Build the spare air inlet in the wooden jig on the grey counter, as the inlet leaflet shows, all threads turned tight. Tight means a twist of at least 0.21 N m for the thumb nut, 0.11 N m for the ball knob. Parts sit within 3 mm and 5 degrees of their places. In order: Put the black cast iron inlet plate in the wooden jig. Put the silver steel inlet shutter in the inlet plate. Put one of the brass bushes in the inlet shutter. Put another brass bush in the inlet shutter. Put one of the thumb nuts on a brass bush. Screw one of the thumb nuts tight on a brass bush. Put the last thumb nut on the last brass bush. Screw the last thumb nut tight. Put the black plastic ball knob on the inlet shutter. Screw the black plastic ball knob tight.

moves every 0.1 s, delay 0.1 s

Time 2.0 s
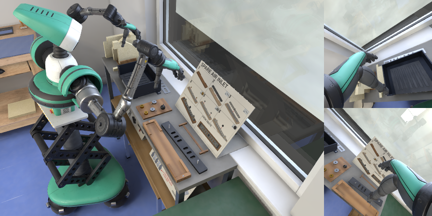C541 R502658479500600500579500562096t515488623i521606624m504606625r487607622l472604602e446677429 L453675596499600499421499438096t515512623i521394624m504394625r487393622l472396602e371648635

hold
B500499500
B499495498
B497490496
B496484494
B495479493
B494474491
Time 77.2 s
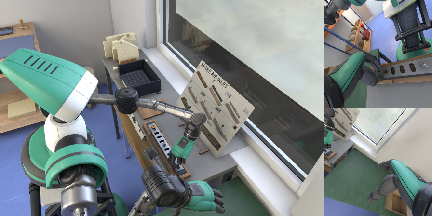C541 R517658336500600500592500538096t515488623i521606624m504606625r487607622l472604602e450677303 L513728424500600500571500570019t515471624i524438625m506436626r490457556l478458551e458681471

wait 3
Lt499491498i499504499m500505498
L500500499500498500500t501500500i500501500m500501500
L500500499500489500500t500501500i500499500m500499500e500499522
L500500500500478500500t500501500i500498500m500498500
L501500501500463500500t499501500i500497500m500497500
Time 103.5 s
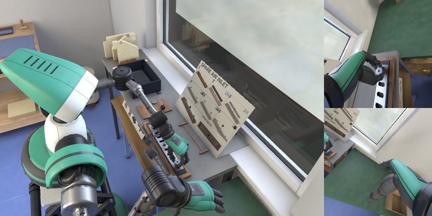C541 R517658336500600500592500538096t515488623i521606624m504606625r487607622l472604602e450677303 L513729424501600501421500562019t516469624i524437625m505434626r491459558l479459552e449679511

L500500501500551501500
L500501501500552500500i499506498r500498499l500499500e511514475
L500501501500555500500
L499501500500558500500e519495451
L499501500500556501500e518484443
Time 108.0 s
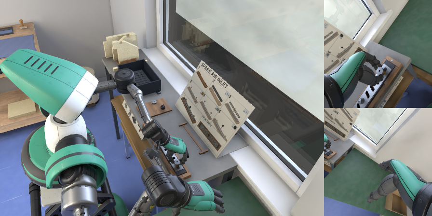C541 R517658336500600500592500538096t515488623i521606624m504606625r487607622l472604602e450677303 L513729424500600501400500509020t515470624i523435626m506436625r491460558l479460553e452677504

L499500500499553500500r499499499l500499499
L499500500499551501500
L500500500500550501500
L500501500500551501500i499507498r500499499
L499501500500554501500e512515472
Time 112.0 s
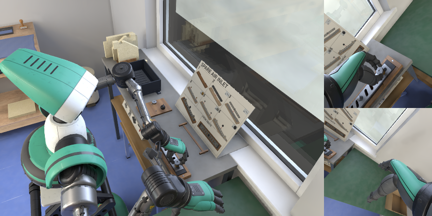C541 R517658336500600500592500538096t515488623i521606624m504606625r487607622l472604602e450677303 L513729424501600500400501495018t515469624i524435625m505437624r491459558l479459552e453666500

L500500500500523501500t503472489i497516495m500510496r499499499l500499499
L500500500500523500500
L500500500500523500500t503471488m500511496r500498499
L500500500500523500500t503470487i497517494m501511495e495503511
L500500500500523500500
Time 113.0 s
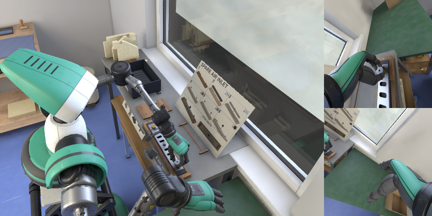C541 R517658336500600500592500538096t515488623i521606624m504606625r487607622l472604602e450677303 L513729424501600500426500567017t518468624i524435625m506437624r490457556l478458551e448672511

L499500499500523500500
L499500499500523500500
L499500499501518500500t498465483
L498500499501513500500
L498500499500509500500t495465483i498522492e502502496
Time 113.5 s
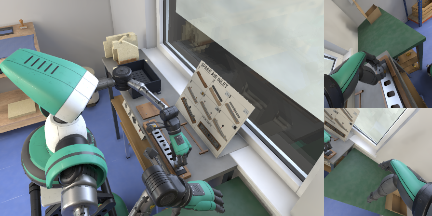C541 R517658336500600500592500538096t515488623i521606624m504606625r487607622l472604602e450677303 L513729424501600500455501589017t521468624i523434625m506438624r490457556l478458551e449679510

L498500499500508500500
L498499499501508500500t494465483
L498499498501509500500
L498500498500509501500t493466483i496521492
L497500499500509501500
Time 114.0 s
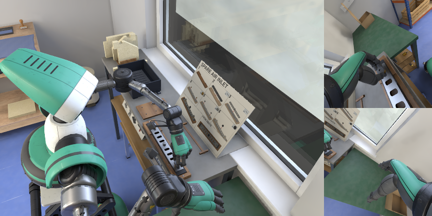C541 R517658336500600500592500538096t515488623i521606624m504606625r487607622l472604602e450677303 L514729424501600500467500595016t521468624i525435625m505438624r490457556l478458551e450680509

L497500499500508500500
L499499499500497500500t492466483
hold
hold
Lt492466483
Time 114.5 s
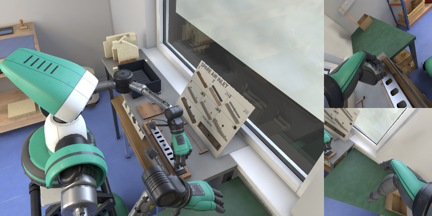C541 R517658336500600500592500538096t515488623i521606624m504606625r487607622l472604602e450677303 L513729424500600499469501595016t519468624i525435625m505438624r490457556l478458551e450681508

hold
L500499499501497500500t495482494i498511497m500506498
L500499499500490500500t501500500i500500501m500501500
L500499499500487499500t500501500i500499500m500499500
L500499500t500501500i500498500m500498500
L499494500501495500500t499500499i500498499m500497499
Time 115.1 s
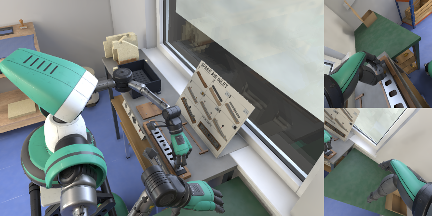C541 R517658336500600500592500538096t515488623i521606624m504606625r487607622l472604602e450677303 L514729424501600499459501591020t520471624i526434626m505437624r490457556l478458551e449680510

L500487500501494500500t500501499i500497500m500497500e499486501
L498480505500489500500t498508500i499492500m501491501r500502504l500501503
L496478515500485500500t497508500i499494500m501493501r500501503
L492482529500483500500i499498500r500502507l501502506
L490491544500483500500t498502500i499501500r500500504l500501503
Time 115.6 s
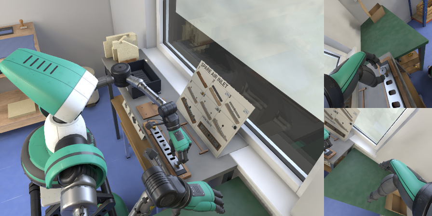C541 R517658335500600500592500538096t515488623i521606624m504606625r487607622l472604602e450677303 L513722426501600499446501584034t518477624i525427625m506429625r490458559l478459553e447673513

L488498553500483500500r500500504l500500503e469491537
L487500555500483501500t499500500r500500502l500500502e466493536
L486499554500483501500r500500502e464494533
L486501554500484501500e463498530
L487500555501484500500r500501501l500500501e462498527
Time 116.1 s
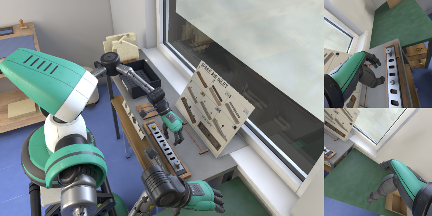C541 R517658336500600500592500538096t515488623i521606624m504606625r487607622l472604602e450677303 L506720454501600499421501562036t516479624i524428625m506428625r490459564l478460558e428669533

L487501555501484500500r500501501e462501524
L487500555501484501500e462502521
L487499555500484501500r500500501l501501501e461502518
L487500555500484501500r500500501e460502516
L486501554501484500500e461502513
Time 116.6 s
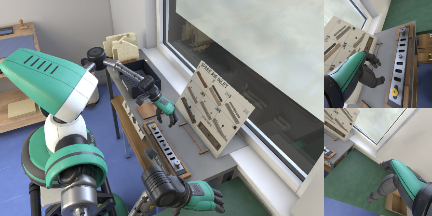C541 R517658336500600500592500538096t515488623i521606624m504606625r487607622l472604602e450677303 L501720478501600500408501540036t516479624i524428625m506428625r490460565l478460559e413669542

L486501554501483500500
L487500554501483500500
L487502555500483501500
L487503555500483501500
L487504553500482500500
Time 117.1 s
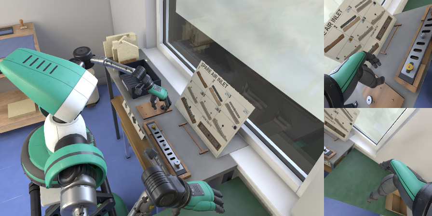C541 R517658336500600500592500538096t515488623i521606624m504606625r487607622l472604602e450677303 L494721506501600500401501512036t516479624i524428625m506428625r490460566l479461560e394672547

L488505549501483500500
L490505544501485500500
L492504537500487500500
L493503528500490500500
L495502519501493500500
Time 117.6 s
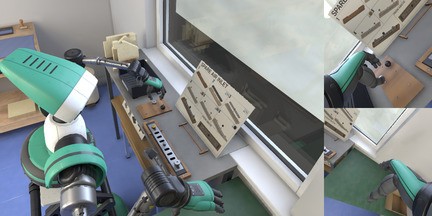C541 R517658336500600500592500538096t515488623i521606624m504606625r487607622l472604602e450677303 L489723529501600500401501485036t516479624i524428625m506428625r490460566l479461560e382675548

L497501511501496500500
L499501506500498500500
L499500503500499501500
hold
L500499500
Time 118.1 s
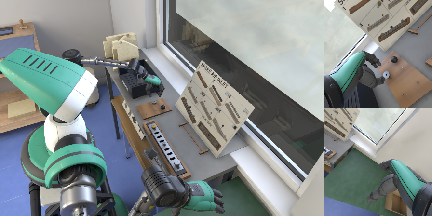C541 R517658336500600500592500538096t515488623i521606624m504606625r487607622l472604602e450677303 L487724535500600501403500478036t516479624i524428625m506428625r490460566l479461560e380675548

L500500500
hold
hold
L498509499500499499500
L497519499
L497525499499499500500
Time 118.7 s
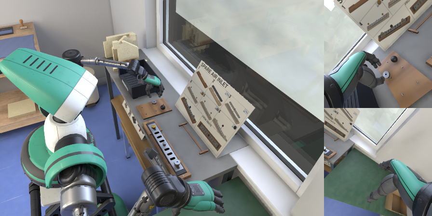C541 R517658336500600500592500538096t515488623i521606624m504606625r487607622l472604602e450677303 L487726535500600501403501477036t516479624i524428625m506428625r490460566l479461560e380676548

L498524499t499498500i500503500m500502500
L499519499t499496500i500505500m500504500
L499514500i500505500m500504500
L500507500t500496500i500505500m500504500e502499500
Li500505500m500504500e502498500
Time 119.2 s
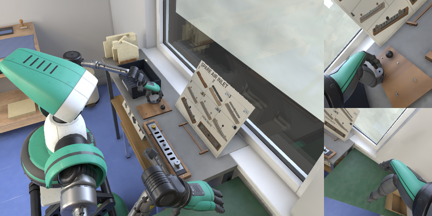C541 R517658336500600500592500538096t515488623i521606624m504606625r487607622l472604602e450677303 L486736535500600500403500476027t515475624i524433625m506432625r490460566l479461560e379678548

Lt500497500i500505500m500504500
L500500500t500497500i500505500m500504500
Lt500501500i499500500m500504500
Lm500504500
Lt501496499i500503499m500500499
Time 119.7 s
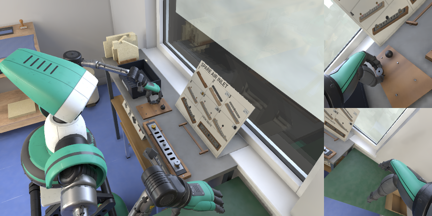C541 R517658336500600500592500538096t515488623i521606624m504606625r487607622l472604602e450677303 L486736535500600500403500476024t515475624i523436626m506437625r490460566l479461560e380677548

Lt501490498i500506499m500501499r500500498l500500498
Lr500500497
Lm500503499l501500497
Lt501491498i499505498r500500497
Lr500500497l501499497
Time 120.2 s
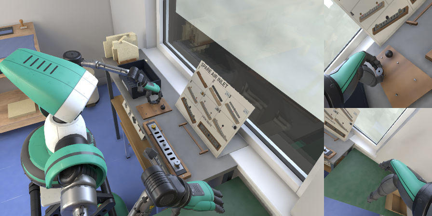C541 R517658336500600500592500538096t515488623i521606624m504606625r487607622l472604602e450677303 L486736535500600500403500476021t515473624i524438626m506437625r490460563l479461557e379677548

Lr500500497
Lr500500497l500500498
L500498500i499506499r500500497l500500498
L500492500500498500500
L500483500500496500500t501491498r500499498l500499498
